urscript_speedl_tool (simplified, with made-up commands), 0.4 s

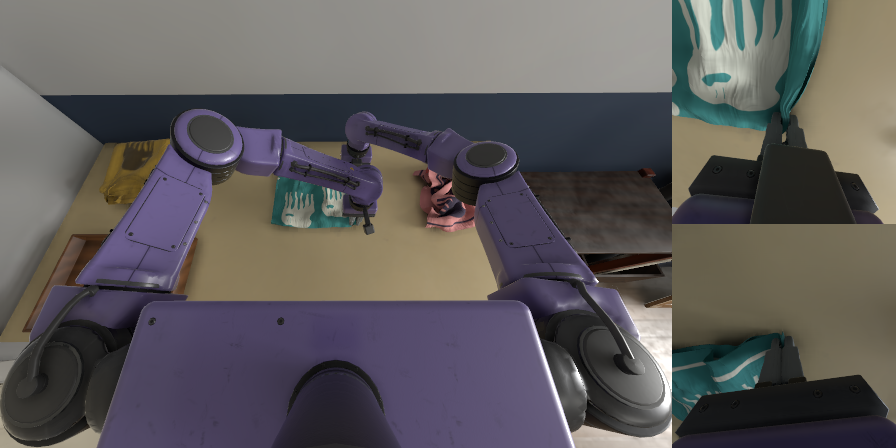R 57 662 493, -7 100 0, 100 7 0, 5. L 61 663 311, -6 100 0, 100 6 0, 11. Base. Head 0 66. Camera 1477, 0 91 41, 100 0 0

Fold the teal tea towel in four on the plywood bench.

right: speedl(in_tool([-0.001, -0.034, -0.094, 0.00, 0.00, 0.00]), a=5)
right: rq_move(255)
left: speedl(in_tool([-0.001, -0.033, -0.097, 0.00, 0.00, 0.00]), a=5)
left: rq_move(240)
set_base([0.000, 0.000, 0.000])
set_head([0.00, 0.00])
